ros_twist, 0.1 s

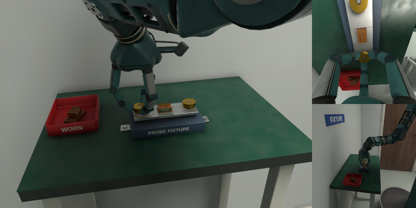R 333 351 57, -1 1 -100, -100 8 1, 22, tips 0 -19 151, 17 10 152, -16 9 152. Base. Camera -102 129 326, 81 34 -48, 37 -93 -4

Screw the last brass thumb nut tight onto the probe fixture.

twist: {linear: {x: 0.003, y: 0.001, z: -0.003}, angular: {x: 0.02, y: -0.02, z: -2.13}}
gripper: {position: 0.007}
thumb: {thumb_x: 0.000, thumb_y: 0.000, thumb_z: 0.000}
index: {index_x: 0.000, index_y: 0.000, index_z: 0.000}
middle: {middle_x: 0.000, middle_y: 0.000, middle_z: 0.000}
cmd_vel: {linear: {x: 0.000, y: 0.000}, angular: {z: 0.00}}
